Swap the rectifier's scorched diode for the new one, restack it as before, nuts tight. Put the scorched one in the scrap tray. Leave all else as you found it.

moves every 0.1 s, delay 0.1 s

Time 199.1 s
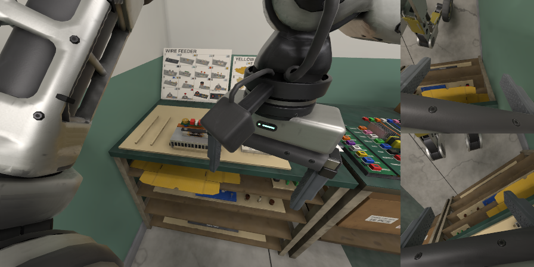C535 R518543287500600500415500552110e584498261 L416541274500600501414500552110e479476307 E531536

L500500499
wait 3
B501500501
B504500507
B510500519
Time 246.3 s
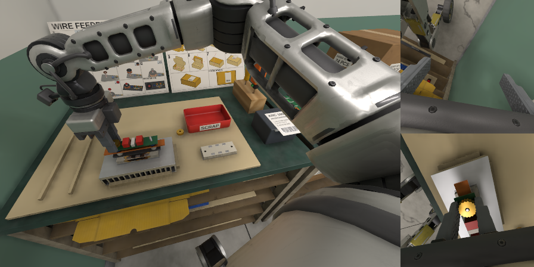C544 R442570317500600500477500597025e512503326 L420538180500600500414500449110e421473252 E470545

R500509500500454500500e500506502
R500504501500470500500e500503501
R500499501500488500510e501502501
R500497501500497500509
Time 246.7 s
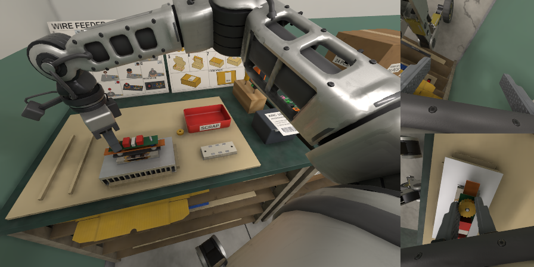C544 R442570317500600500432500574027e513504326 L420538180500600500414500449110e421473252 E470545

hold
hold
R500500500500503500500
R500500500500520500500
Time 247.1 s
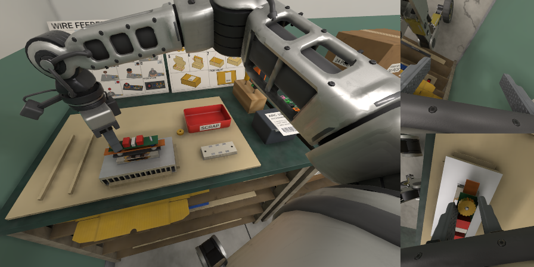C544 R442570317500600500432500573034e513504326 L420538180500600500414500449110e421473252 E470545

R500500500500537500500
R500500500500545500500
R500500500500547500500
R500500500500548500500e498490495
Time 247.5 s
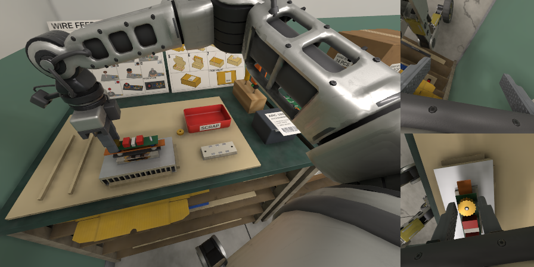C544 R442570317500600500478500598034e513503326 L420538180500600500414500449110e421473252 E470545

R500500499500544500467
R500500500500528500500
hold
R500500500500502500500
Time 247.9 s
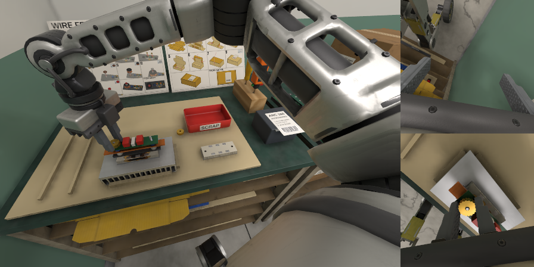C544 R442569317500600500528500596024e512499324 L420538180500600500414500449110e421473252 E470545

R500501500
R500505500
R500509500500498500500
R500510500500481500500
R500510500500462499500
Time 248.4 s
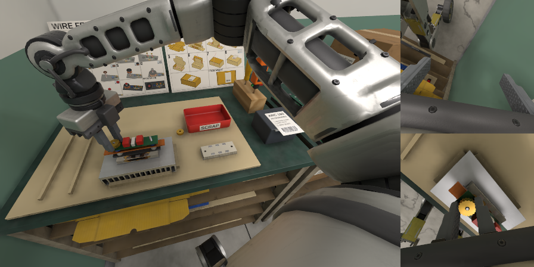C544 R442570318499600500526500597024e512499325 L420538180500600500414500449110e421473252 E470545

R500510500500453499500
R500510500500451499500
R500510500500451500500
R500509500500455500500e500508503
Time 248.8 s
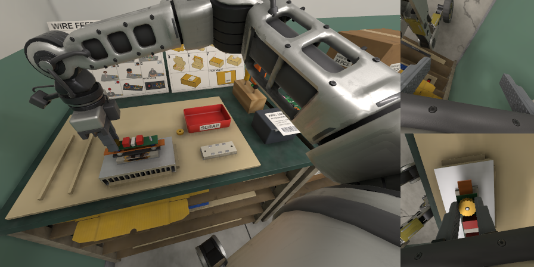C544 R442569317500600500453499588024e513504326 L420538180500600500414500449110e421473252 E470545

R500505501500471499500
R500501501500488499510
R500500501500497500509
hold
